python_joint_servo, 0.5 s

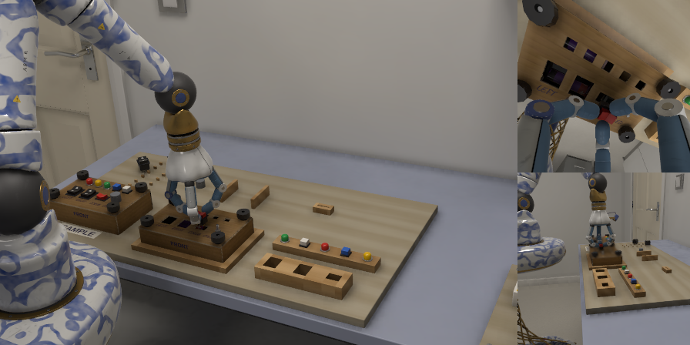R joints -31 24 -52 130 27 36 49, 388 -103 90, 1 -6 -100, 1 -100 6, 18, tips 0 -15 131, 16 7 133, -16 8 133. Torso joints 533. Base. Camera -592 -832 766, 77 46 -44, 48 -87 -7
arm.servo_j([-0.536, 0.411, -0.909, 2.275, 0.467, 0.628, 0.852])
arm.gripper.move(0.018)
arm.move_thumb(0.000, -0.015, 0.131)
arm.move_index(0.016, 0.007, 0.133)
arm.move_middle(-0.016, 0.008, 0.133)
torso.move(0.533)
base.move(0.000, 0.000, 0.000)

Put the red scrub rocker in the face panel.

arm.servo_j([-0.536, 0.460, -0.870, 2.295, 0.507, 0.549, 0.862])
arm.gripper.move(0.003)
arm.move_thumb(0.000, -0.012, 0.130)
arm.move_index(0.006, 0.003, 0.127)
arm.move_middle(-0.006, 0.004, 0.127)
